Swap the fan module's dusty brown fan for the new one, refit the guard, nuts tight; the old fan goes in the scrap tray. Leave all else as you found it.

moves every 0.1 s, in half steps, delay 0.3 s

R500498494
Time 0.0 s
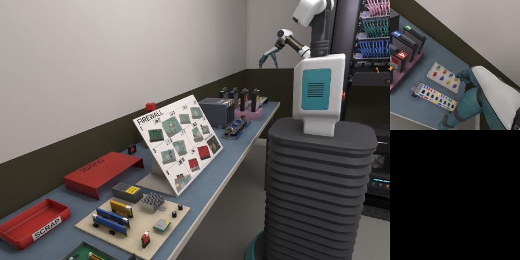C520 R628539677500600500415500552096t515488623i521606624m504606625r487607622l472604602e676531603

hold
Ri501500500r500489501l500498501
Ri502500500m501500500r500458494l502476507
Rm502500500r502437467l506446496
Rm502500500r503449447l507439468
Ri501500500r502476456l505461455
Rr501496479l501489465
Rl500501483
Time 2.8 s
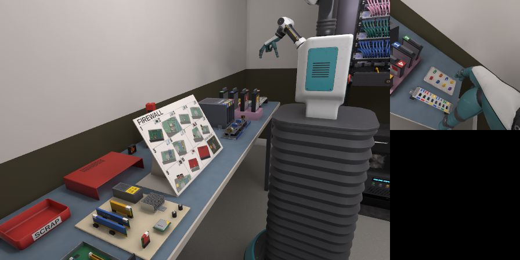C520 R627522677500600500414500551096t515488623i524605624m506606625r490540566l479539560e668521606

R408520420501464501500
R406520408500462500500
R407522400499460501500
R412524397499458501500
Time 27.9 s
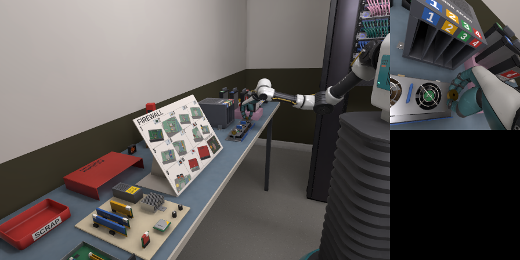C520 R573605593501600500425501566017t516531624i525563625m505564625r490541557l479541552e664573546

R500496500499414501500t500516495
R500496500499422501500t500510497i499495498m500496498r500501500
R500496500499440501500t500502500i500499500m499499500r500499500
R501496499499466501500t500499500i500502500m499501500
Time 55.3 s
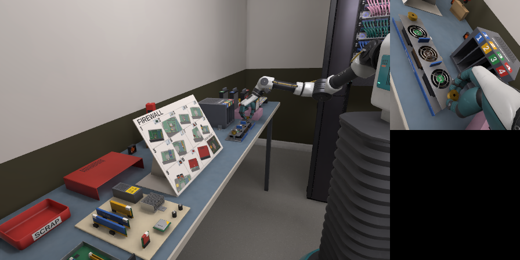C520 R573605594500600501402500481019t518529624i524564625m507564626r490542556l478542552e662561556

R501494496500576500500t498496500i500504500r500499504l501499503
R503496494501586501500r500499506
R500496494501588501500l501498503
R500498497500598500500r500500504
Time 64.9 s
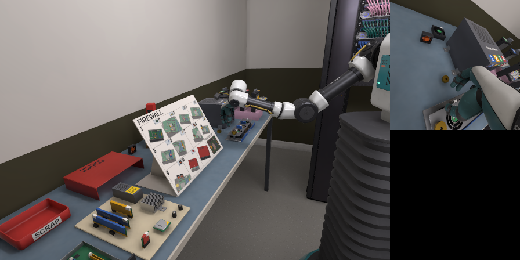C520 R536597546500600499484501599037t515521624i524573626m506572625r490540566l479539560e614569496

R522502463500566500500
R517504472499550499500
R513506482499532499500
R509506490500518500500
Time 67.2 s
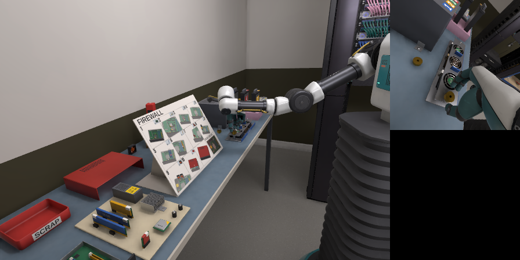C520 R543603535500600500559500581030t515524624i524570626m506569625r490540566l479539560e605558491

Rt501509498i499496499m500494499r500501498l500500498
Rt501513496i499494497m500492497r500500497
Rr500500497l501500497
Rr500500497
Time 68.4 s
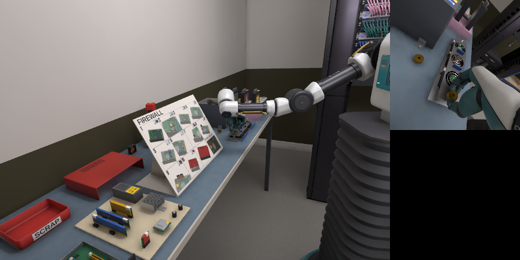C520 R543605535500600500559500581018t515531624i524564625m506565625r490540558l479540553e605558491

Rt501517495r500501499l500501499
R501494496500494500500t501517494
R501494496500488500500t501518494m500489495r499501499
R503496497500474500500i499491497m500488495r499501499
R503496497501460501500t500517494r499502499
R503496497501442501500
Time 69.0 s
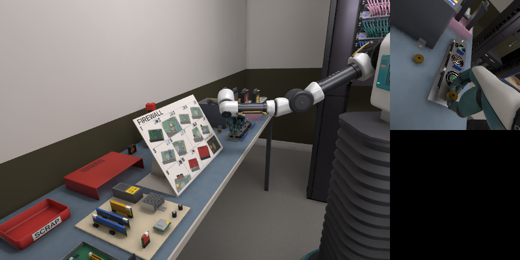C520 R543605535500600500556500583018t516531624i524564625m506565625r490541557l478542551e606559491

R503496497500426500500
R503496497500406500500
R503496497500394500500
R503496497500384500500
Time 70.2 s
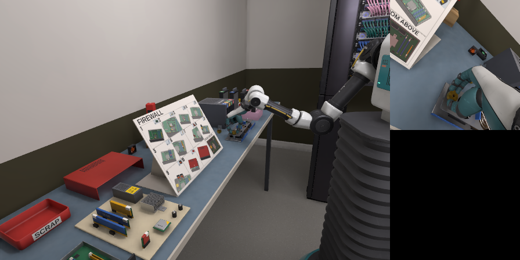C520 R543605534500600501403500526017t515530624i524562625m506564625r490543556l478542551e636586506

R500496500499382501500
R499496501499388499500t499516495i499496499m500492497
R497496500499398499500t498515496m500493497
R499496499499416499500t499508498i500498499m500496498
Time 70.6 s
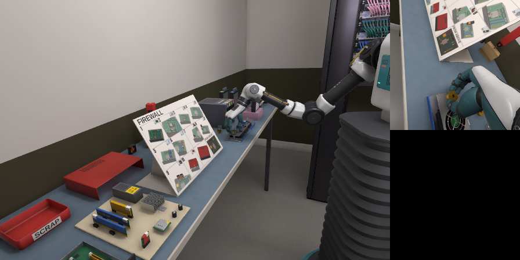C520 R543605535500600501416500446018t516529624i523562625m506563625r490543556l478542551e631576521

R500496497499440499500t499501500i500499500m500499500
R500496497501464499500t499498500i500502500m500502500
R501496499501482499500t499496500i500504500m500504500
Rt498494500i500508500m500508500r500499502l500499501
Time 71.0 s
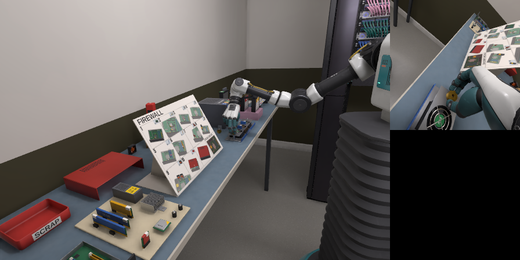C520 R543605535499600500466500406019t517529624i524563625m506563625r490543556l478542551e616561522

Rt498494500i500507500r500498504l501498503
Rt499497500i500504500r501497505l501498506
Rr500499506l500500504
Rt500501500r500500504l500500502
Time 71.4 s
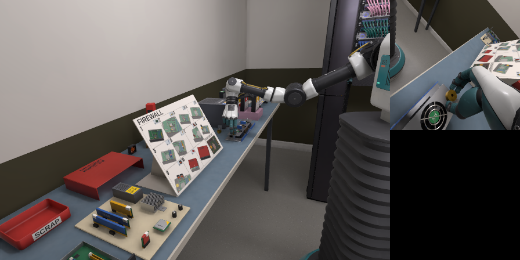C520 R543605535499600500478500403030t516524625i524569625m506569625r490542557l478541552e614558521

Rr500501503l500500502
R505498497r500500502
Rr500500502
Rl500500501
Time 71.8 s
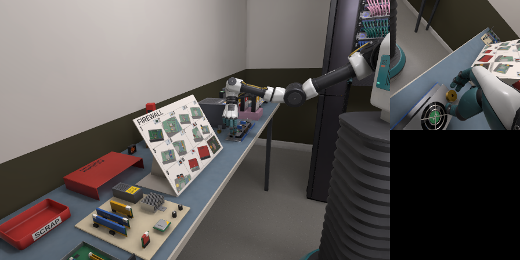C520 R543605535500600500478500403034t515522625i524571625m506571625r490541563l478540556e614558521

Rr500499501
Rl501500501
R501496499500502500500
R501496499500512500500
R501496499500528500500
R504496498500552500500l500499501
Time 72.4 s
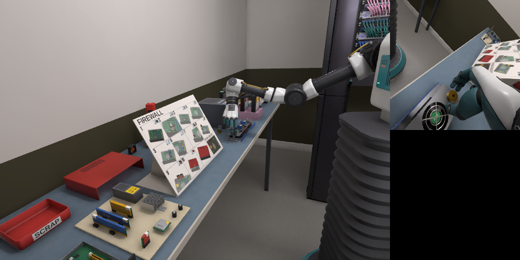C520 R543605535500600500477500403034t515522625i524571625m506571625r490540566l479540559e614559521

R504496498500574500500
R505498497500592500500
R504498496500604500500
R503496494499614501500
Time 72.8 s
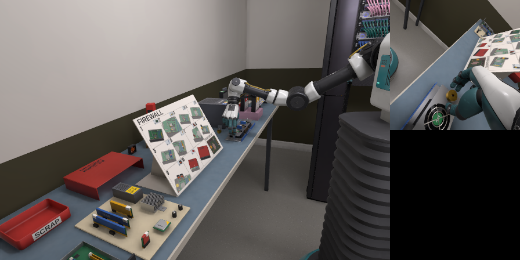C520 R543605535500600500453501412034t515522625i524571625m506571625r490540566l479539559e623569523

R500496494500620503500
R500496494501620501500
R500496494500620500500
R500496497500620500500
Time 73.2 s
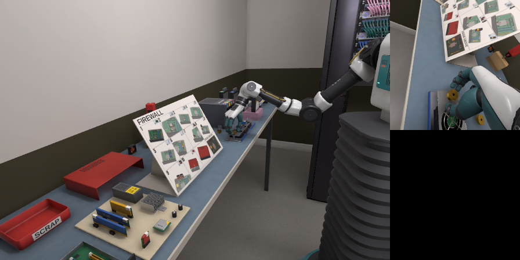C520 R544605535500600500406500467034t515522625i524571625m506571625r490540566l479539560e636583516

R500498497501620499500
R500498497501620499500
R500498494500622497500
R500498494500624497500t500506500i500495500m500495500
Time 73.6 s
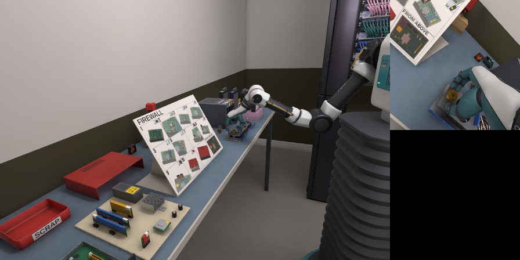C520 R544605535499600499412500548034t515522625i524571625m506571625r490540566l479539560e634586497

R498496496501624496500
R500496497503618497500i500495500m500495500
R500494497501610499500t500504500i500495500m500495500
R503494497501592499500t500505498i500498499m500497499l500500499
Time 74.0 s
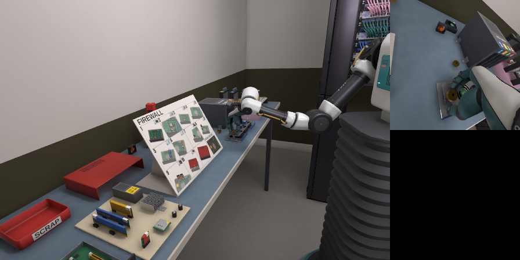C520 R543605535499600499480501598029t515525625i524569625m506569625r490540566l479539560e621577488

R503492500501566499500t501513496i499494498m500494497r500501498l500501498
R504494498500532500500t502521493i498491497m500490495r500500497l501500497
R503494497500498500500t502521493r500500497l501501497
R503494497500464500500r500500497
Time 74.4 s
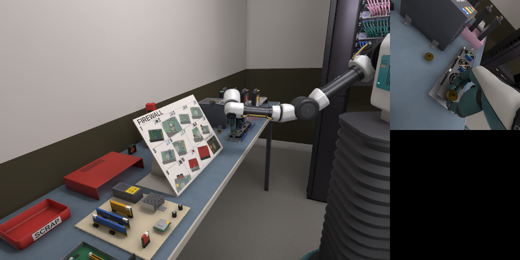C520 R543605535500600500549500587021t515529624i524565625m506565625r490540566l479539559e607561491

R503494497500430500500i499491497m499490496r500500497l501501498
R504494498499404501500r500500497l500500498
R504494498500388500500r500500497l500500498
R504494498501380501500
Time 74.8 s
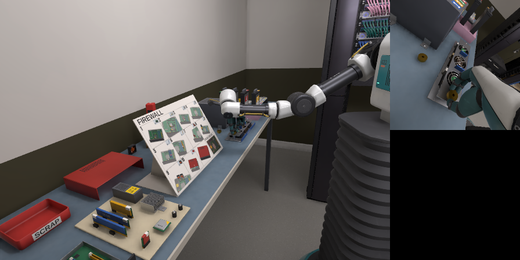C520 R543605535500600500541500591018t516531624i523564625m506565625r490540562l479540556e611567489

R504494498501378501500t500520493m500491497r500501497l500501498
R503494500501378501500
R503494500501376501500
R501494499500378500500t499520493r499501499l500501498
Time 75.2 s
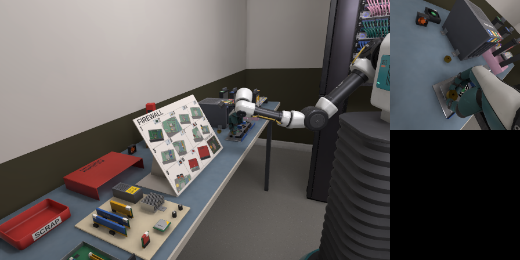C520 R543605535500600499465501594018t517531624i524564625m505564624r490540559l479540554e627583489

R501496499500380500500
R501496499499380501500
R501496499497380500500t499519493m500490496r500502499
R501496499499378499500
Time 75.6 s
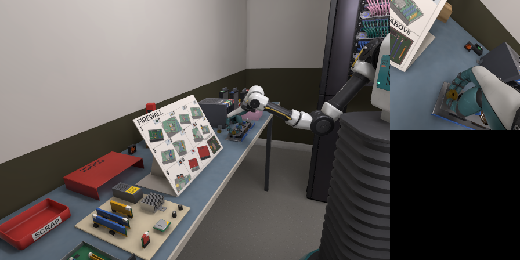C520 R543605535501600501406500535018t517531624i524564625m506564625r490541557l478541551e636586504

R501494499499380499500
R501494499497386500500
R501494499497396500500
R501494499497406500500t500515495i499493498m500493497
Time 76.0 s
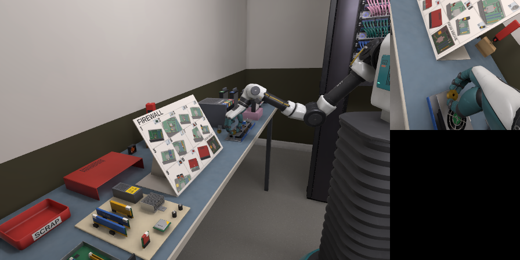C520 R543605535500600502411501454018t516531624i524564625m506565625r490543556l478542551e632578520

R501494499499428499500t500505498i500498499m500497499
R503494497500454500500t500499500i500501500m500501500
R503494497500490500500t500497500i500503500m500503500
R503496497500522500500t499496500i500505500m500505500
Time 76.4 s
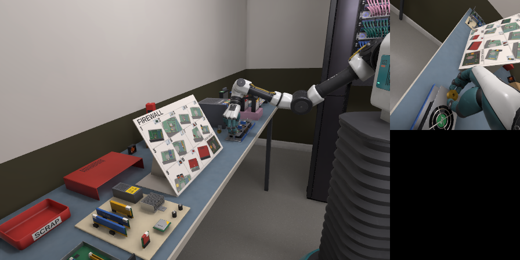C520 R543605535500600500462500407018t516531624i524564625m506565625r490543556l478542551e617562522

R504496498500552500500t499494500i500506500m500506500r500498504l500499504
R504498496500574500500r500499503l500499503
R503496497500592500500i500502501r500498507l501498506
R503496497500608500500r500500504l500500503
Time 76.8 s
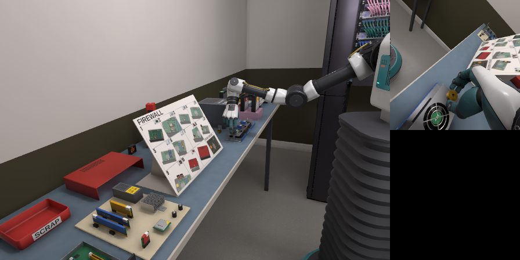C520 R543605535500600500463500407026t516527624i524568624m506568625r490543556l478542551e620565523

R501496496500616500500m501500500r500500504l500501503
R501498493500618500500r500500502l500500502
R500498494501620501500r500500502
R501498496501620501500
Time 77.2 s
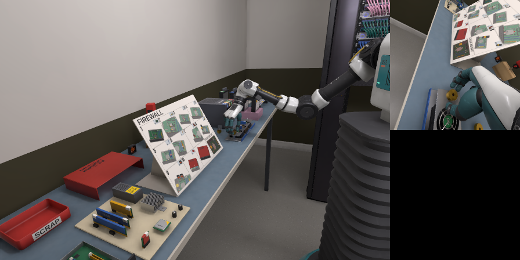C520 R544605535500600500413500450033t515523624i524571625m506572625r490541563l478540556e634580519

R500496497500620500500r500499501l501500501
R501498496500620497500r500499501l501500501
R500498497501622499500
R501498496503622497500r500500501l500499501
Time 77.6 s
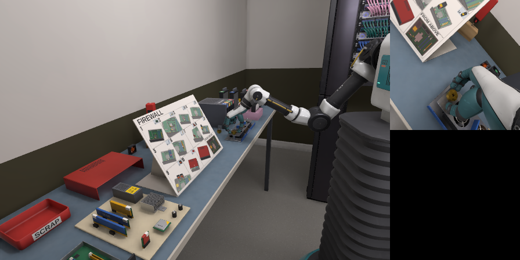C520 R543604535499600499405499531034t515523624i524571625m507572625r490541565l478540558e635587501

R498498496503624497500t500504500i500495500m500495500
R498496496500622497500
R500496497501618499500i500494500m500495500
R500494497501610499500t500503500i500495500m500495500
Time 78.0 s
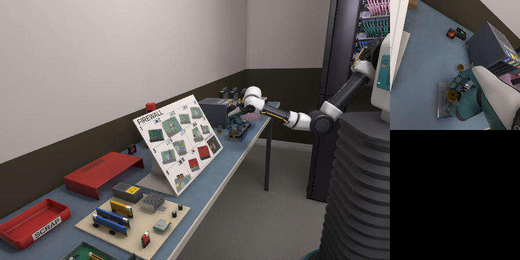C520 R543605535499600499461500592033t515523624i524571625m507572625r490540566l479539559e624581489

R503494497501590499500
R504494498500562500500t500503501i500499500m499500500
Rt500503501
R503496497500496500500t500502499i499496499m500497499
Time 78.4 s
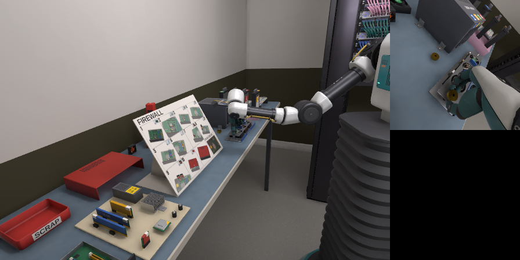C520 R543605535500600500539500592023t515527624i524564626m507566626r490540566l478539560e609564490

R503496497500460500500t501511497i498491498m500493498r500500498l501501498
R503496497500426500500t502518493i498487496m500489496r500500497
R501496496500400500500t501518494l501500497
R503496497500386500500m500492497r500500497l500500497
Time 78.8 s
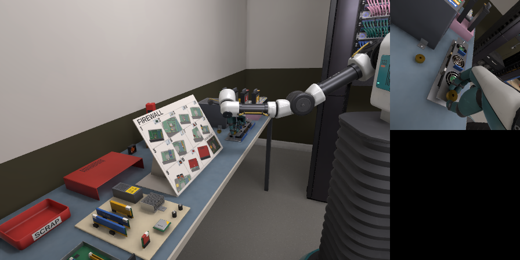C520 R543605535500600500551500586021t515528624i524564626m506564625r490540566l478539560e609564490

R503496497500380500500t500515495m500493497r500500497
R503496497501378501500i498490496r500500497l500500498
R503496497501376501500t499513496i498490497m500494498r500500497l501501498
R503496497501376501500l501501498
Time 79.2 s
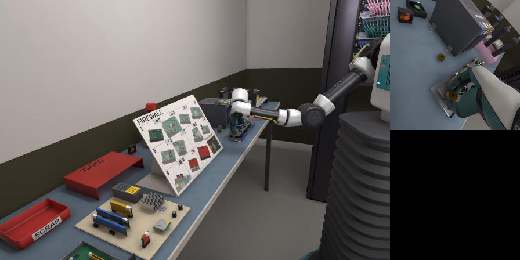C520 R543605535500600499484501599017t516530624i525563626m506563625r490540562l479540556e623580489

R503496497499376501500t500514496m500493498r500501497l500501498
R503496497499378501500m500493497l500500498
R503496497500380500500
R503496497500378500500t500512496i498491497r499501498l500501498
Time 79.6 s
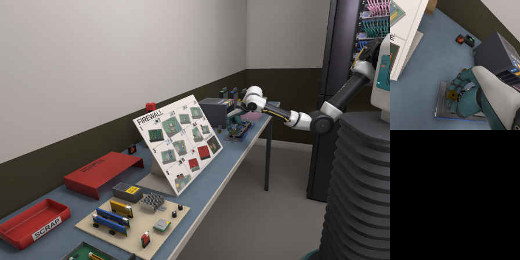C520 R543605535500600501415500552018t516530624i525563626m506563625r490540559l479541553e634587500

R504496498497380500500m500494498l500501499
R503496500497382500500r500501499
R503496500499386499500t501515496i498490497m500493498r500502499
R503496500499396499500t501516495m500492497
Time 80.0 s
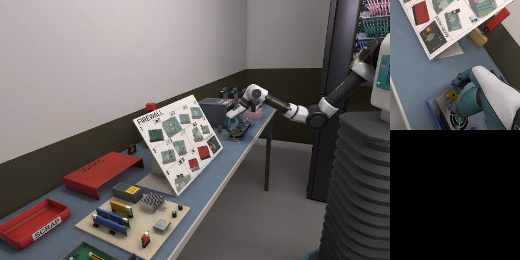C520 R543605535500600501404501471018t516530624i525562625m506563625r490541557l478541551e634581518

R503494500499408499500t501512497i498493498m500494498r500501500
R503496500497430500500t500503499i499498499m500498499r500499500
R503496500500456500500t500498500i500501500m500501500
R504494498500478500500t499496500i500503500m500504500r500499500
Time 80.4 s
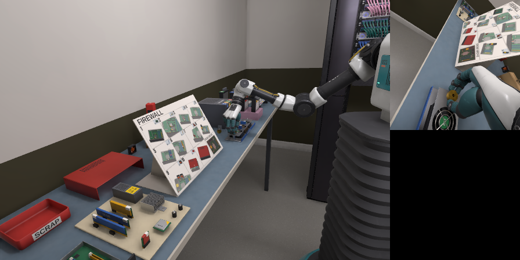C520 R543605535500600501451501413018t515530624i525562625m506563625r490543556l478542551e620566522

Rt499495500i500506500m500506500r500499501
Rt499494500i500508499m500507500r500499502l501498503
Rt500497500i500506499m500505500r500499506l500498505
Ri499502500r500499505l500499504
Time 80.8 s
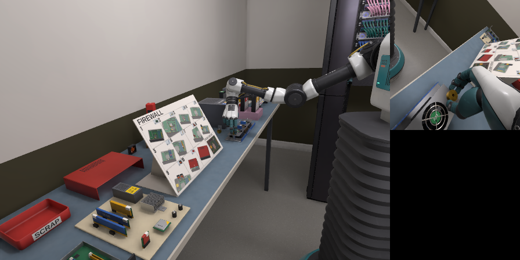C520 R543605535500600500477500403024t516527624i524565626m506566625r490542556l478542551e614559522

Rt500499501l500500502
R500496497r500500502l500500502
R498496496r500500502
Rm500499500r500500502
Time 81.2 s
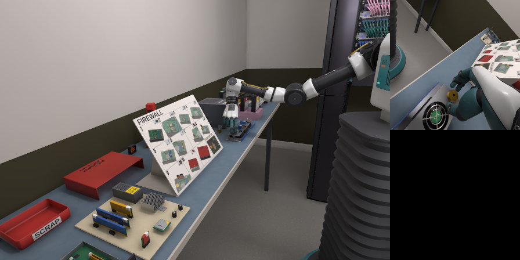C520 R543605535500600500477500403034t515523624i524572625m506572625r490540561l478540555e614559522

Rr500500502l501500502
Rr500500502
Rr500500502
Rl500500501
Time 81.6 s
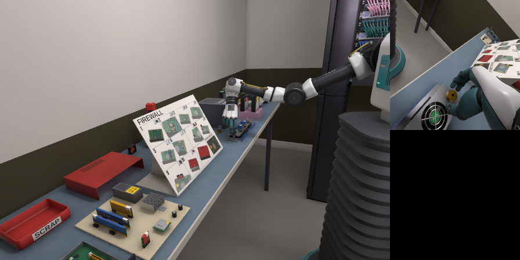C520 R543605535500600500477500403034t515522625i523571625m506571625r490540564l479539558e614558522

R503496497501508501500
R503496497501522501500
R504498498500544500500
R504498498500568500500
R504498498500588500500
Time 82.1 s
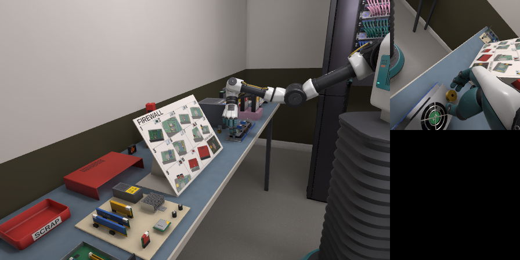C520 R543605535500600500471500404034t515522625i523571625m506571625r490540566l479539559e616561522

R504496496500602500500
R501496496500610500500
R500496494499618501500
R500496494499620501500
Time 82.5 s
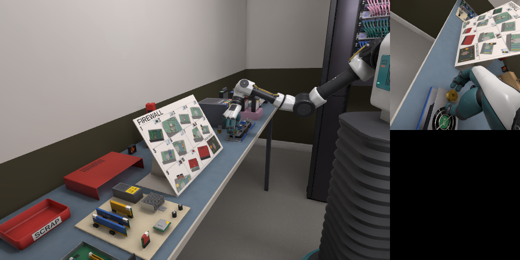C520 R543605535500600501424501435034t515522625i523571625m506571625r490540566l479539559e630575522

R501496496500620500500
R501498496501618499500
R500498497501620499500
R500498497501620499500
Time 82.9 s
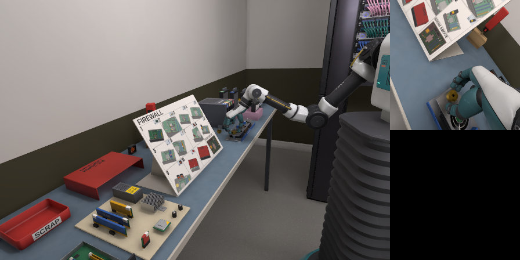C520 R543604535500600499401500513034t515522625i523571625m506571625r490540566l479539559e636586508

R500496497501622499500
R500496494501624499500t500506500i500495500m500496500
R500496494503622497500
R498496496501620496500t500506500i500495500m500496500
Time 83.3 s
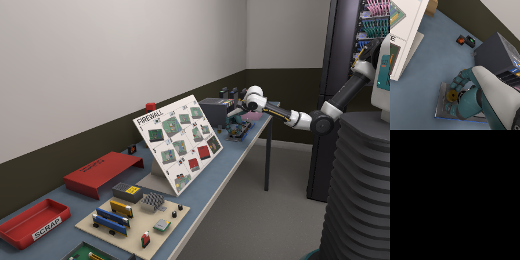C520 R543605535499600499444501583034t515522625i523571625m506571625r490540566l479539559e629584491

R500494497501610499500t500505500i500495500m500496500
R501494499501598499500m500496500
R503496497500574500500t500504498i500498499m500498499
R503494497500548500500t501512496i499495498m500495498r500500498l500500498
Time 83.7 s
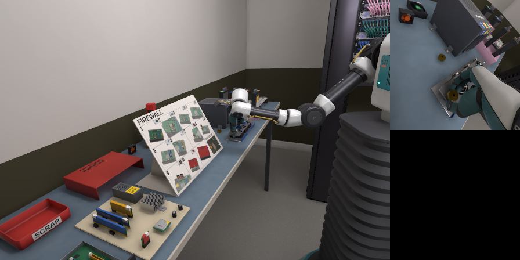C520 R543605535499600500523500597022t515529625i524565625m506567625r490540566l479539559e614570489

R504496496500510500500t502520493i499492497m500492496r500500497
R503494497500478500500t502520493i498491497m500491496l501500497
R503494497500444500500t502520493i498490497m500489496r500500497
R503494497500418500500r500500497l501501498
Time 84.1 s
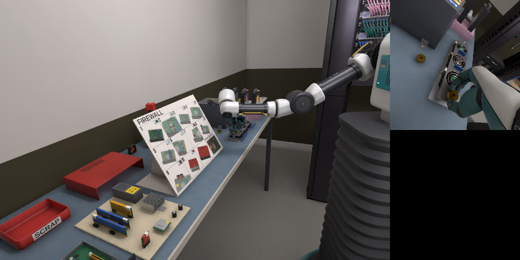C520 R542605535500600500555500583019t515531624i524564625m506566625r490540564l478539558e606560491

R504494498500396500500l501501498
R504494498500384500500r500500497l500500498
R504494498501380501500l500500498
R503494500501378501500
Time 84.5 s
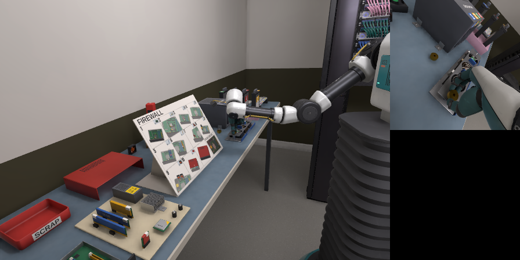C520 R543605535500600499506501600018t516532624i523564625m506565625r490540561l479540555e617574488

R503494500501376501500t499520493m500491496r499501498l500501498
R501494499500378500500
R500494500500380500500
R500494500499380501500r500501498l500501499
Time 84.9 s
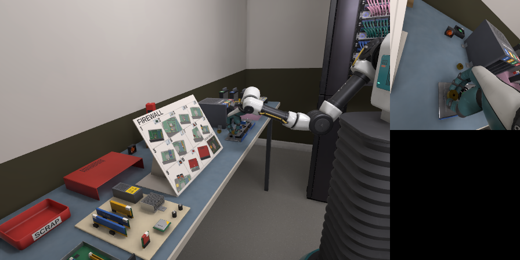C520 R543605535500600500429500570018t517531624i523564625m506565625r490540559l479540553e631585493

R500496500499380501500
R500494500499380501500
R500494500499380499500t499520493r500502499
R499494499499382499500
